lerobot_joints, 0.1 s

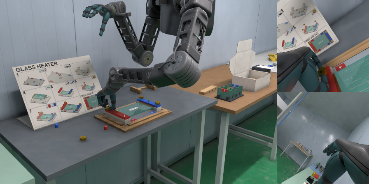R joints 10 6 -27 141 28 -64 -6, 420 42 449, 46 54 -70, 44 54 71, 96, tips 15 -12 123, 21 106 124, 4 106 125, -13 107 122. L joints 28 43 -72 110 32 -44 13, 383 55 46, 0 1 -100, -57 82 1, 9, tips 19 -30 106, 18 -64 107, 6 -43 66, -10 -41 58. Torso joints 525. Base. Camera 528 1296 546, -22 -92 -31, -97 23 0
{"right_j1.pos": 10.3, "right_j2.pos": 6.1, "right_j3.pos": -27.3, "right_j4.pos": 141.3, "right_j5.pos": 27.6, "right_j6.pos": -64.4, "right_j7.pos": -5.8, "right_grip.pos": 100, "right_thumb_x.pos": 15.0, "right_thumb_y.pos": -12.0, "right_thumb_z.pos": 123.1, "right_index_x.pos": 21.1, "right_index_y.pos": 105.7, "right_index_z.pos": 124.2, "right_middle_x.pos": 4.0, "right_middle_y.pos": 106.3, "right_middle_z.pos": 125.3, "right_ring_x.pos": -12.5, "right_ring_y.pos": 106.7, "right_ring_z.pos": 121.6, "left_j1.pos": 28.2, "left_j2.pos": 42.8, "left_j3.pos": -71.9, "left_j4.pos": 110.2, "left_j5.pos": 31.8, "left_j6.pos": -44.3, "left_j7.pos": 12.9, "left_grip.pos": 9, "left_thumb_x.pos": 18.9, "left_thumb_y.pos": -30.0, "left_thumb_z.pos": 106.2, "left_index_x.pos": 17.8, "left_index_y.pos": -63.7, "left_index_z.pos": 106.8, "left_middle_x.pos": 6.4, "left_middle_y.pos": -43.4, "left_middle_z.pos": 66.0, "left_ring_x.pos": -9.9, "left_ring_y.pos": -40.9, "left_ring_z.pos": 58.3, "t1.pos": 525.4, "forward.pos": 0.0, "left.pos": 0.0, "turn_left.pos": 0.0}

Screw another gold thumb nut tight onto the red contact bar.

{"right_j1.pos": 10.3, "right_j2.pos": 6.1, "right_j3.pos": -27.3, "right_j4.pos": 141.3, "right_j5.pos": 27.7, "right_j6.pos": -64.5, "right_j7.pos": -5.8, "right_grip.pos": 100, "right_thumb_x.pos": 14.9, "right_thumb_y.pos": -12.0, "right_thumb_z.pos": 123.1, "right_index_x.pos": 21.1, "right_index_y.pos": 105.6, "right_index_z.pos": 124.3, "right_middle_x.pos": 3.9, "right_middle_y.pos": 106.3, "right_middle_z.pos": 125.3, "right_ring_x.pos": -12.6, "right_ring_y.pos": 106.7, "right_ring_z.pos": 121.6, "left_j1.pos": 40.3, "left_j2.pos": 43.5, "left_j3.pos": -81.3, "left_j4.pos": 104.7, "left_j5.pos": 60.3, "left_j6.pos": -39.3, "left_j7.pos": -19.6, "left_grip.pos": 0, "left_thumb_x.pos": 18.9, "left_thumb_y.pos": -48.0, "left_thumb_z.pos": 96.2, "left_index_x.pos": 20.8, "left_index_y.pos": -46.7, "left_index_z.pos": 96.9, "left_middle_x.pos": 6.4, "left_middle_y.pos": -43.4, "left_middle_z.pos": 63.9, "left_ring_x.pos": -9.9, "left_ring_y.pos": -41.7, "left_ring_z.pos": 56.9, "t1.pos": 525.4, "forward.pos": -0.2, "left.pos": -0.1, "turn_left.pos": 0.0}
